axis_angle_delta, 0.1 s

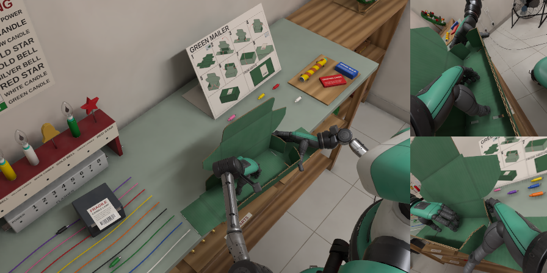R 425 -272 39, 34 82 -46, 94 -34 9, 96, tips 13 -36 106, 21 129 108, 4 124 114, -12 123 111, -29 119 90. L 480 -121 17, 1 -2 -100, 19 98 -1, 76, tips 15 -1 124, 21 -92 125, 4 -92 125, -12 -93 122, -28 -94 108. Base. Camera 221 587 1142, 33 -55 -76, -86 -51 0

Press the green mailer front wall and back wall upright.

right position: 0.4 -0.2 0.8; rotation: 0.69 0.73 0.00 3.6; thumb: 0.1 0.6 0.4; index: 0.0 -0.2 0.1; middle: 0.0 0.0 -0.1; ring: 0.0 -0.1 0.1; little: 0.0 -0.1 0.1
left position: 0.1 0.4 -1.5; rotation: 0.92 0.39 -0.08 1.4; gripper: 6.1; thumb: -0.1 -0.6 0.1; index: 0.0 -0.1 0.0; middle: 0.1 0.5 0.2; ring: 0.0 0.0 0.0; little: 0.0 0.0 0.0
base: 0.0 0.0 0.0
